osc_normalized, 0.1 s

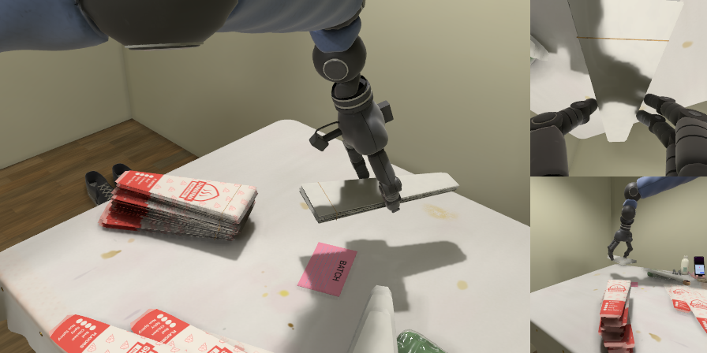R 870 -596 163, 33 -15 -93, 52 85 4, 70, tips 0 -46 176, 15 51 178, -15 42 177. Camera 142 -1059 731, 58 60 -55, 71 -70 0

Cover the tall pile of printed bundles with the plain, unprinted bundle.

[-0.050, 0.084, 0.001, -0.002, -0.001, 0.177, 0.28, 0.000, 0.000, 0.000, 0.000, 0.000, 0.000, 0.000, 0.000, 0.000]
